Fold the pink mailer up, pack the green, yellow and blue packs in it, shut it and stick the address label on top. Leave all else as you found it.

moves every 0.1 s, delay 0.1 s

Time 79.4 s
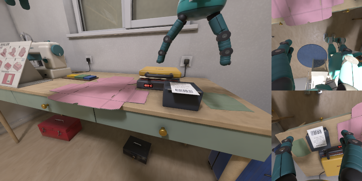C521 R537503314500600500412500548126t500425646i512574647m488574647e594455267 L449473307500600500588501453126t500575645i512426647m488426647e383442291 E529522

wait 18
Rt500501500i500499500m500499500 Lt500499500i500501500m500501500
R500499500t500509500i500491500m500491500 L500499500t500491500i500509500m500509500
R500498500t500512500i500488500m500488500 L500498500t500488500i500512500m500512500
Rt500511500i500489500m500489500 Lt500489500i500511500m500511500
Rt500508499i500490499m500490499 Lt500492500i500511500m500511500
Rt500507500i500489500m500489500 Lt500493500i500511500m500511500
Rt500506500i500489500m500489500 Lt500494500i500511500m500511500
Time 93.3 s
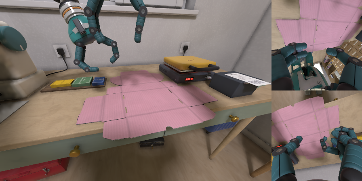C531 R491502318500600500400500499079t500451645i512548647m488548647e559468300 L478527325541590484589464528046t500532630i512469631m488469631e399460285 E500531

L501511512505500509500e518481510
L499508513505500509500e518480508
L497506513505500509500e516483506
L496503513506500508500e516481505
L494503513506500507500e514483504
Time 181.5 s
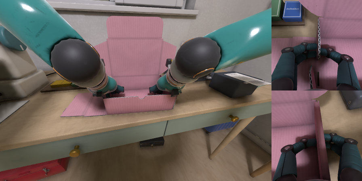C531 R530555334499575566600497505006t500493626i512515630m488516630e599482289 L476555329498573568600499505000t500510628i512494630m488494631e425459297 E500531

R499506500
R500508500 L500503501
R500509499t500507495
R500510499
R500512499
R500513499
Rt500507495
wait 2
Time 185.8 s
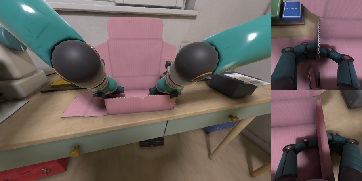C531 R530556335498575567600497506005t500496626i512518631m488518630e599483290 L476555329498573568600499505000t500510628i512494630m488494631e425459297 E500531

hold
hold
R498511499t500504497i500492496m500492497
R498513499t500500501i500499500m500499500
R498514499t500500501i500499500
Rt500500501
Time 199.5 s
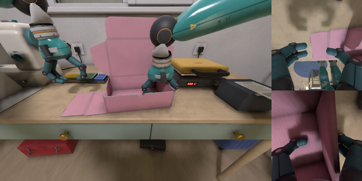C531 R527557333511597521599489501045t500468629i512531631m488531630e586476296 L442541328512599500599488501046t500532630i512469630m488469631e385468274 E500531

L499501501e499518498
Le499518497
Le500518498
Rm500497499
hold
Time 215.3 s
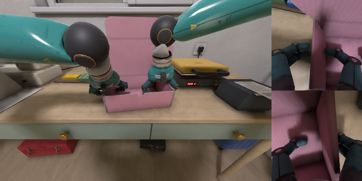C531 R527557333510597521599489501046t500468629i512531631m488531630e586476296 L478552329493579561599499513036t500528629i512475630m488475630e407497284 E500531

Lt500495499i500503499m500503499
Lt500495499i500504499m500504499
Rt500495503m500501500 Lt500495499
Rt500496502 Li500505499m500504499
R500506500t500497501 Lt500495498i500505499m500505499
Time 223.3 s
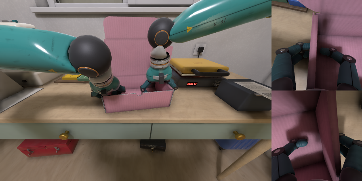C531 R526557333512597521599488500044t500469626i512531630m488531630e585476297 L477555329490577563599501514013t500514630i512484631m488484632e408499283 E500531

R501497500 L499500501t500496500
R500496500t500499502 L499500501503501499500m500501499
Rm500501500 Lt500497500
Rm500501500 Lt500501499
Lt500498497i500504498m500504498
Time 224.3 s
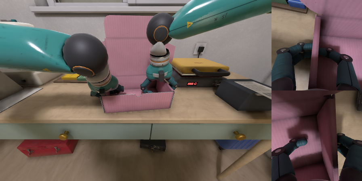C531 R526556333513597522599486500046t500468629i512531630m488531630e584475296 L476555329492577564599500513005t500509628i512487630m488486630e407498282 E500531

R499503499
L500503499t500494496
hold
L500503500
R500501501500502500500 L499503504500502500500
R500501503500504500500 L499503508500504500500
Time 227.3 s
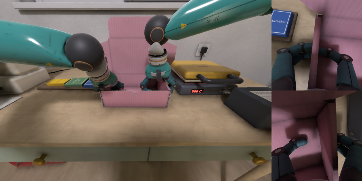C531 R526556335515597520599486490045t500468629i512531630m488531631e582476297 L477555337499577564600500503005t500509628i512487630m488486630e405496283 E500531

hold
hold
hold
L500500500500500500500i500506498m500507497
R500498499 L500499499t500497499i500503499m500503499
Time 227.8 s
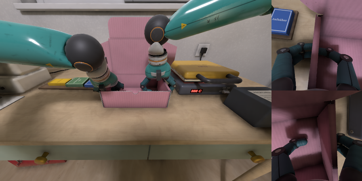C531 R526556335515597520599486490046t500468629i512531630m488531630e582476297 L477555336498577563600500503005t500509628i512487630m488486630e405495283 E500531

R500495498 L500498499t500500499i500500499m500500499
R500488494 L500497499t500502500i500498500m500498500
R500482489 L500495498t500503500i500497500m500497500
R500475488 L500489494t500504500i500496500m500496500
R500471490 L500483490t500512501i500491500m500491500
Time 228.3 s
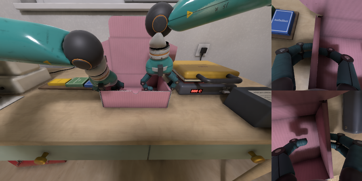C531 R526548331515597520599487490046t500468629i512531630m488531631e585472297 L476552335498577564600500503011t500512629i512484630m488483630e404494283 E500531

R501463494500498500500 L501477489t500519501i500484502m500484502
R504457496499494501500 L500473491t500517500i500488500m500488500
R511453496499486503500 L498466494499498499500t500511500i500492500
R518452495500478504500 L496463496497494498500m500498499
R521454495500472505500 L488468498494486495500
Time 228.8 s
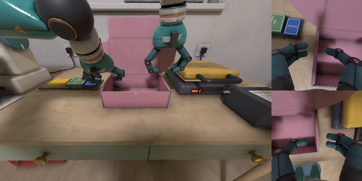C531 R530525328507597523599490510046t500468629i512531630m488531631e596459292 L475536331497578563600498506045t500531629i512470631m488469630e402487284 E500531

R522458496500470506500 L480478500491478492500
R520464501499469506500 L475487501490474491500
R517469506499469505500 L474492501490473491500
R513475512500469504500 L474494501490474491500
R511479517500468503500e507495493 L475495501490474491500
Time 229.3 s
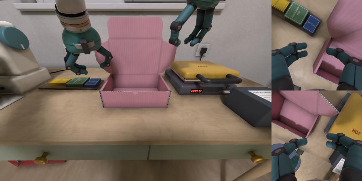C531 R539505330485597520578499563046t500468629i512531630m488531631e613452281 L462529330486589543585488551046t500532629i512469631m488469630e398484282 E500531

R509483521500468502500 L474496501489474491500
R508486524501468502500 L474496501489473491500e491493495
R506489526501468502500 L473496503490473491500e488485495
R505489527501468502500 L473495505491474491500e488485494
R504490528501468502500 L470496507490474491500
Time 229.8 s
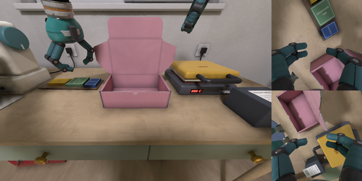C531 R543498343472596508529501596046t500468629i512531630m488531630e609452284 L448527331487598518548491587046t500532629i512469631m488469630e393479279 E500531

R503490526501471502500 L468497512490474492500
R502496516501482501500 L465501522492476494500
R501498506501493500500 L464503532494479496500
L467505542497486499500
L472506544500493502500
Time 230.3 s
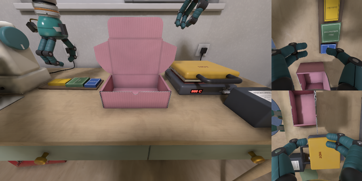C531 R544495350469595500501500600046t500468629i512531630m488531631e602454289 L430527345493600500509501600046t500532629i512469631m488469630e395478281 E500531

R500501500 L484505529
L494502511
L500500501501500501500
hold
hold
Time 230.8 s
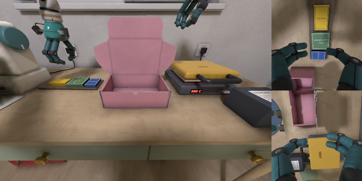C531 R544495350469595501501500600046t500468629i512531630m488531631e603454289 L426529352492600500506500600046t500532629i512469631m488469630e399477284 E500531

hold
hold
L500499501
R500499500 L500498501
hold
hold
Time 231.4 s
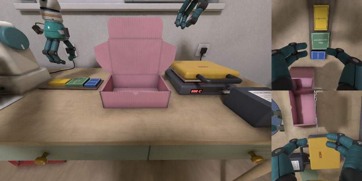C531 R544495350469595501501500600046t500468629i512531630m488531630e603453288 L426528353491600500506500600046t500532629i512469631m488469630e399477284 E500531

hold
Lt500502502i500498502m500498502
Lt500509509i500489510m500489510
Lt500522516i500473516m500473516
Lt500535514i500468514m500468514
Lt500529508i500473507m500473507
Lt500519501
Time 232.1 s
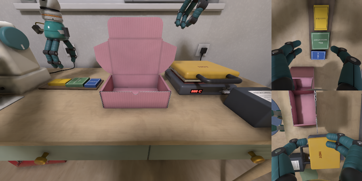C531 R544495350469595501501500600046t500468629i512531630m488531631e603453288 L426528353491600501506500600103t500560646i512439647m488440647e399477284 E500531

Lt500510498i500490499m500490499
Lt500506499i500495499
hold
Lt500499500i500501500m500502500
L502511501500499500500t500487500i500510500m500511500
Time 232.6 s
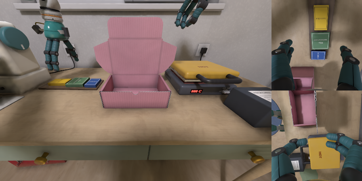C531 R544495350469595501501500600046t500468629i512531630m488531631e603453288 L426528353491600501506500600126t500575646i512427647m488426646e399477284 E500531

L505527503500496500500t500488500i500512500m500512500
L506536504500495500500t500494500i500501500m500501500
L506534504500496500500t500498501i500502501m500502501
L503529504500497500500t500500499i500503500m500502500
L502523506t500499499i500503499
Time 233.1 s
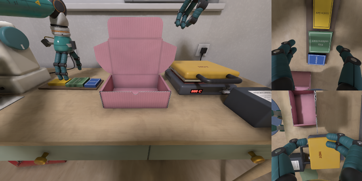C531 R544495350469595501501500600046t500468629i512531630m488531631e602453288 L428543354491600499500501600113t500564646i512435647m488435647e403484285 E500531

L500518505t500498499i500502499
L500514503t500498501m500501500
L500512501t500501500m500500499
L500511500t500498500i500503500m500502500
L500507500t500500499i500501500m500500499
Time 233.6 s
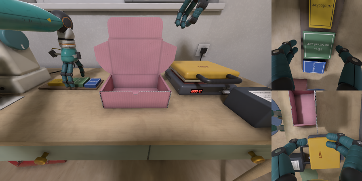C531 R544495350469595501501500600046t500468629i512531630m488531630e603453288 L429551356492600500499500600107t500563646i512438647m488439647e406487286 E500531

hold
L500500500m500499500
hold
Lt500498500i500501500m500503500
Lt500490500i500510500m500512500
Lt500487500i500512500m500513500
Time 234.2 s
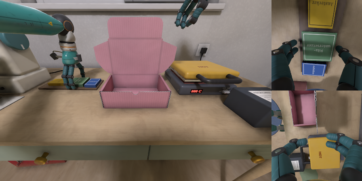C531 R544495350469595501501500600046t500468629i512531630m488531630e603453288 L428553356492600500499500600101t500560645i512441647m488443646e406488286 E500531

Li500512500m500513500
Lt500494500i500510500m500506500
Lt500501501i500505500m500501500
Lt500505501i500501500m500502501
Lt500498501i500503500m500506500
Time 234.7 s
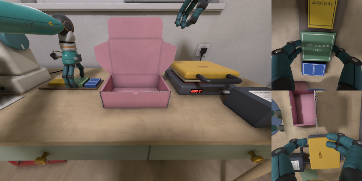C531 R544495350469595501501500600046t500468629i512531630m488531631e603453288 L428553356492600500499500600084t500553646i512453647m488452646e406488286 E500531

Lt500492501i500508500m500510500
Lt500485499i500513499m500514499
Lt500485499i500513499m500514499
Lt500485499i500513499m500514499
hold
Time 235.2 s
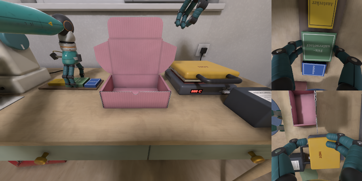C531 R544495350469595501501500600046t500468629i512531630m488531631e603453288 L428553356492600500499500600079t500552646i512456646m488456646e406488286 E500531

hold
L500493499
L500484496
L500471494
L501462491
L504457486500501500500
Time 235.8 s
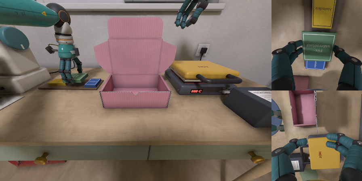C531 R544495350469595501501500600046t500468629i512531630m488531631e603453288 L429541353491600500499500600079t500552645i512456646m488456647e402483285 E500531

L507460478500502499500
L513468467499506498500
L520479457499510497500
L530487457499517497500
L538493463498524498500e495495497
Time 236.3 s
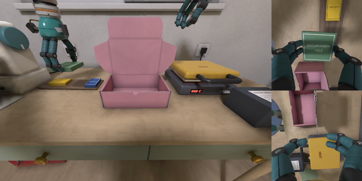C531 R544495350469595501501500600046t500468629i512531630m488531630e603454289 L438526335495600502515499599079t500552645i512456646m488456647e391478278 E500531

L542497473498528499500e506495506
L542499482499530500500e514499511
L542500488499531500500
L541500492499530500500
L542501494500530500500
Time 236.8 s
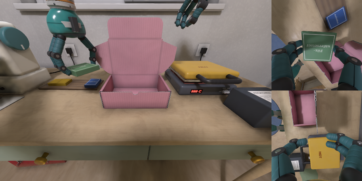C531 R544495350469595501501500600046t500468629i512531630m488531631e602454288 L460525325496600502565501576079t500552645i512456646m488456647e399478284 E500531

L544500496500530500500
L546501497500530500500
L548500499501530500500
L551501502502530500500
L552503504502529499500
